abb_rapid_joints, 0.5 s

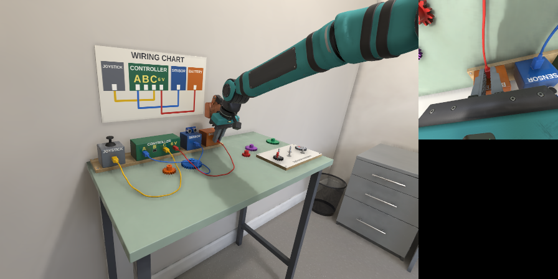R joints -2 13 100 4 45 -10, 846 37 49, 38 6 -92, -17 99 0, 11. Camera 129 471 328, 83 -46 -32, -46 -88 7
MoveAbsJ [-1.8,12.7,100.0,4.1,44.9,-10.1], vmax, fine, tool0;
g_MoveTo 11.0;

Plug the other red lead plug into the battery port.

MoveAbsJ [-1.8,12.7,100.1,4.4,45.0,-10.9], vmax, fine, tool0;
g_MoveTo 23.9;
